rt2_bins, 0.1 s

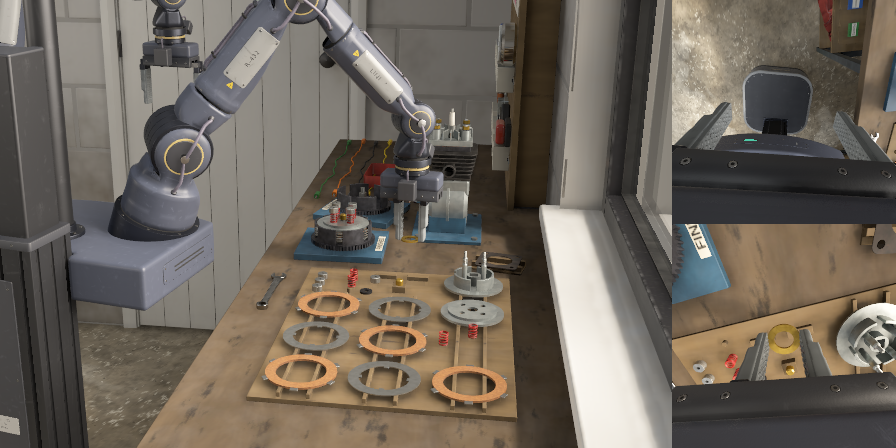R 260 -582 91, 0 0 -100, 2 -100 0, 33. L 377 -20 292, 0 0 -100, 0 -100 0, 110. Base. Camera -1390 -1011 668, 90 31 -31, 33 -94 0

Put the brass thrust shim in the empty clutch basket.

0 140 140 133 128 128 127 193 128 128 128 128 128 128 0 128 128 128
